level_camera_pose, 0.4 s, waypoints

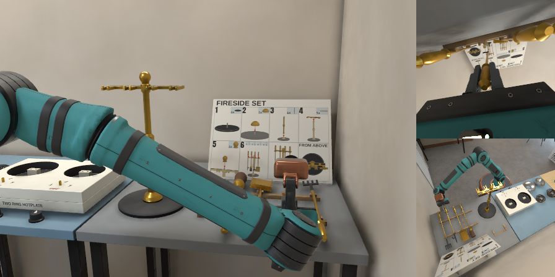R 181 357 777, 19 18 96, -98 0 19, 18. Base. Camera 425, 0 23 97, 100 2 0
R545589444519518596402500519018 B500500500

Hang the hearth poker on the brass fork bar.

R525561446543546577410530532000
